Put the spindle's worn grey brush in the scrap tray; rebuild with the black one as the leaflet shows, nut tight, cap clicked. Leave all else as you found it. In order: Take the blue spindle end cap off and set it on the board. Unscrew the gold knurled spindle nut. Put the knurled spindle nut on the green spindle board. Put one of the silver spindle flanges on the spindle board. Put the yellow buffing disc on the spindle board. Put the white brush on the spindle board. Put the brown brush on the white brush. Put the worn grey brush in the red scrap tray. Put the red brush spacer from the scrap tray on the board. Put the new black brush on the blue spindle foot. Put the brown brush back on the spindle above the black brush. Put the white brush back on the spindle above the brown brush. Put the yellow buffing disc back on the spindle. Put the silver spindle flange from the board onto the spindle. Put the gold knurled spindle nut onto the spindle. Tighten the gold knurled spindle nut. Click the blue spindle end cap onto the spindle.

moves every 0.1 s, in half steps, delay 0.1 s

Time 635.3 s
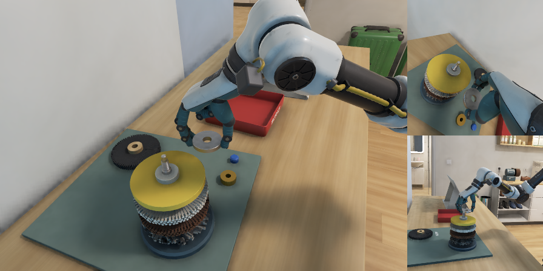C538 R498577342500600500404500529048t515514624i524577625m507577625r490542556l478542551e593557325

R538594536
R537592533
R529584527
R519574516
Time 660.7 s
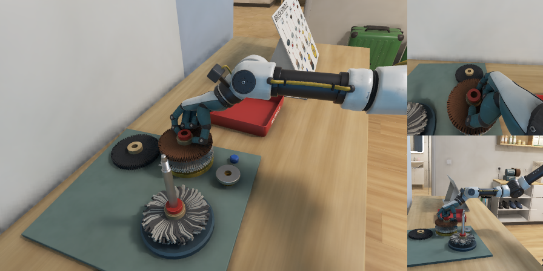C538 R482597370463583457424500566028t516517607i516574608m506545563r489543556l478542551e588549332

R510464502t498493508i499508507m500500506r500498507l501498506
R511452496t498497503i499506504m500500506r500499504l500499503
R511442485t499500501i500502502m500500505r500500504l500500503
R510446465t501500500i500501500m500499504r500500502l500500502
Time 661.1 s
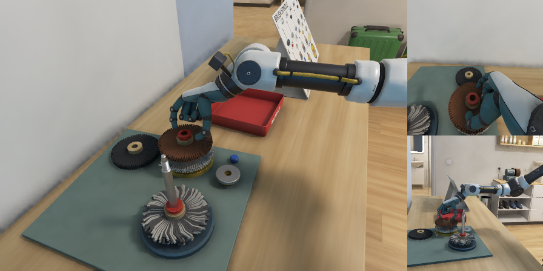C538 R483590370463583458425500566042t514508617i515586618m506544571r490541562l478539557e591548335

R508460446i500499499m500500502r500500502
R507480428r500500502
R507500415r500500502l501500501
R509516407r500499501
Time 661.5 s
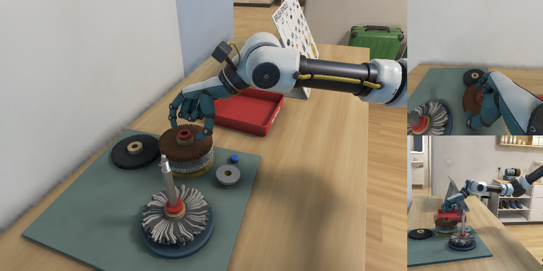C538 R485584358463583458425500566042t515508617i515586618m506544574r490541565l478540558e598549336

R509526407
R508532409
R506532417
R505526438
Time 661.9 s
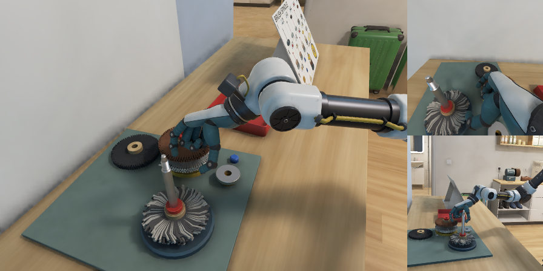C538 R487590340463583458425500566042t515508617i515586618m506544574r490540566l479540559e602559327

R504518458
R503508479
R502500492
hold
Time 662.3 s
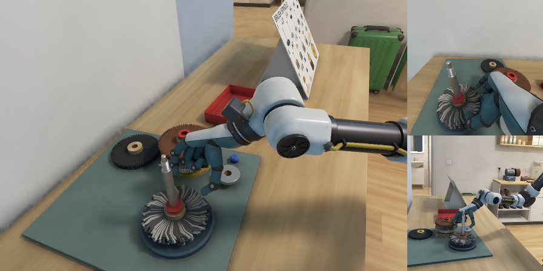C538 R487594333463583458425500566042t515508617i515586618m506544574r490540566l479540559e603564320

hold
R491508487t500505493i500495493
R482518476501500498500t500505492
R477526469t500505493i501495493r500500501
R477528469t501505495i501496495
